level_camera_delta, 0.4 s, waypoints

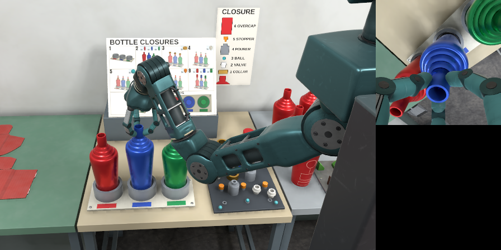R -132 586 884, -13 99 5, 35 10 -93, 20, tips 0 -18 151, 17 10 151, -16 9 152. Base. Camera 839, 1 54 84, 100 -2 0

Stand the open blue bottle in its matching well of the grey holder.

R501510500500500500511t500535476i460477463m542475460 B500500500
